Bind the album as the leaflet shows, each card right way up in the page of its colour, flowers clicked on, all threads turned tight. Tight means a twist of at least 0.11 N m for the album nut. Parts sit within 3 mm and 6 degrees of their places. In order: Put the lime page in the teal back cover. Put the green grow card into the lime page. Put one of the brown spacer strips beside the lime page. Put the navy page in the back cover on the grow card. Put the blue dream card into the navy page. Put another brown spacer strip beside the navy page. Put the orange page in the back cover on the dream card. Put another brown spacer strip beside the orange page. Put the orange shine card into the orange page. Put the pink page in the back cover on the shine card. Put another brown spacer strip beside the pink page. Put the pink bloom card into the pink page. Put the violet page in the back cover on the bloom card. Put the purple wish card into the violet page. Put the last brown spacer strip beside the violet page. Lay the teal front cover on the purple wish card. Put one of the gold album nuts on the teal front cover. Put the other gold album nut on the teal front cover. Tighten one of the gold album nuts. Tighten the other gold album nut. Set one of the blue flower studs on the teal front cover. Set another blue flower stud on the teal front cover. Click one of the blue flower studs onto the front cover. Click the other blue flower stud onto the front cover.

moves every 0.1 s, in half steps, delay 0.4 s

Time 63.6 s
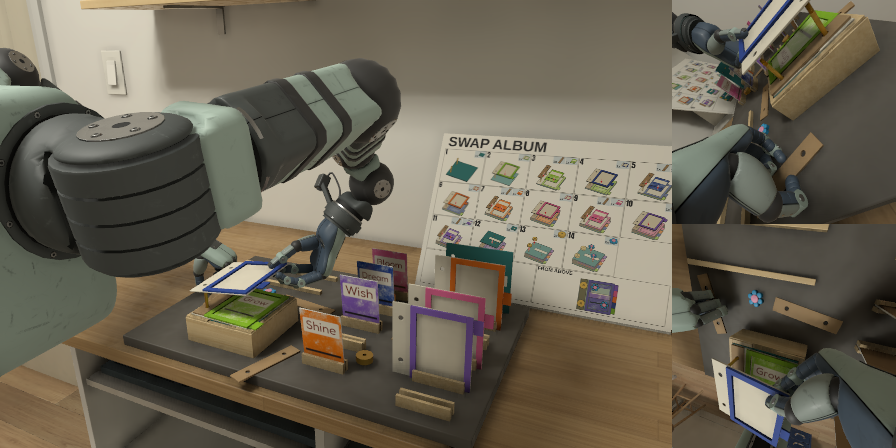C519 R475592455409514461514599504000t513532604i517542605m504543604r490541602e508524411 L445617483500600501401500517010t514477590i515446591m506463562r492467556e375518469

R498502502 Li501505499m500500497
R502502500 Lm500500497r500500498
R504502496 Lr500500498
R500506494498500494500 Lm500500497r500500498
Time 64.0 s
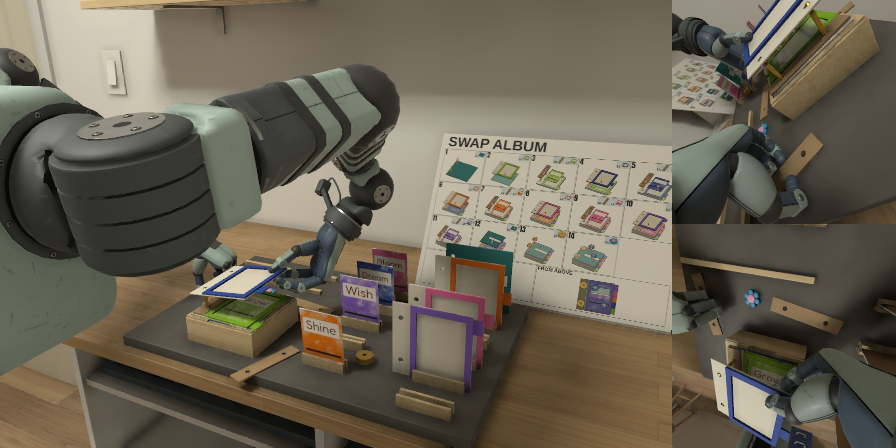C519 R475594455409514462514599503000t513532604i517542605m504543604r490541602e508525411 L444617483500600501401500517009t514477590i515446591m506463561r492466554e375518469

R496510496499500488500 L500498496
R494508498497500484500 L500486498r500499498
R496502496497500484500 L498468496500502500500
R496498496499500488500 L493444485498510500500
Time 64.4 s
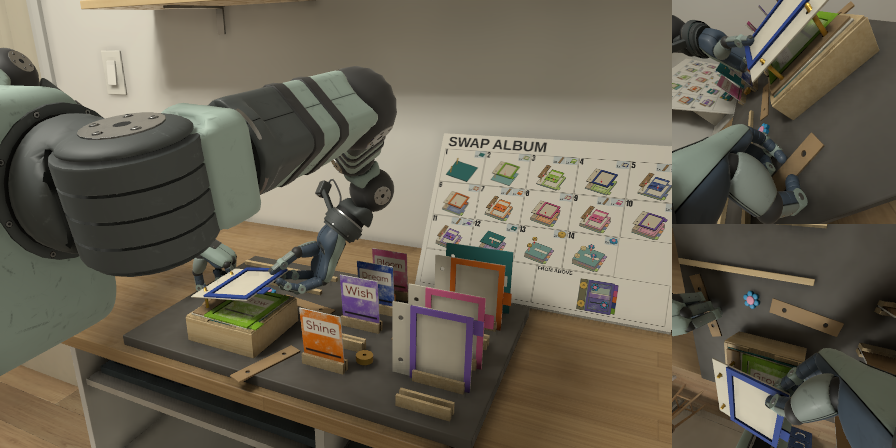C519 R476594456409514462514599503000t513532604i517542605m504543604r490541602e507525411 L444617483500600501401500517009t514477591i515447592m506463557r492466552e375518469

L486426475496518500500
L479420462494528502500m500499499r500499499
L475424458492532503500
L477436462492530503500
